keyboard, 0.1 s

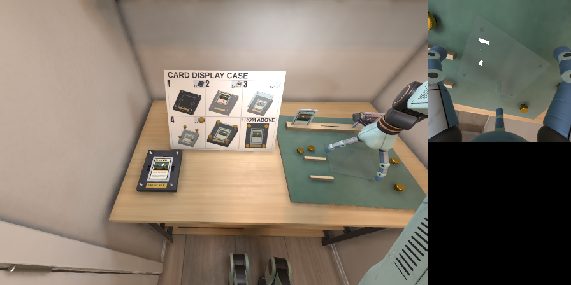R 518 522 348, 0 100 -1, 97 0 -24, 142, tips 0 -96 138, 84 48 137, -83 48 138. Base. Camera 571, 0 79 62, 100 0 0

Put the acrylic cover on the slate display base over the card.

> f9
